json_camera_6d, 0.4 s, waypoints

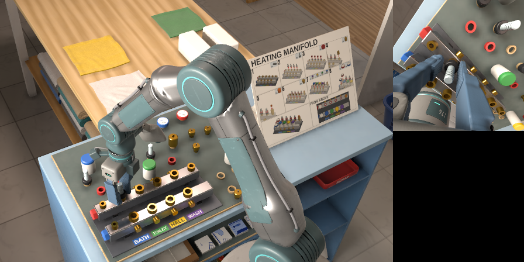R -199 163 1373, -5 71 70, 46 -60 65, 32. Base. Camera 1172, 5 -71 -70
{"arm": {"position": [-0.199, 0.163, 1.373], "rotation": [-0.884, -0.357, 0.301, 0.464, -0.603, 0.649], "gripper": 0.032}, "base": [0.000, 0.000, 0.000]}

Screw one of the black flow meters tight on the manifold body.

{"arm": {"position": [-0.209, 0.161, 1.374], "rotation": [-0.965, 0.148, -0.218, -0.259, -0.686, 0.680], "gripper": 0.032}, "base": [0.000, 0.000, 0.000]}
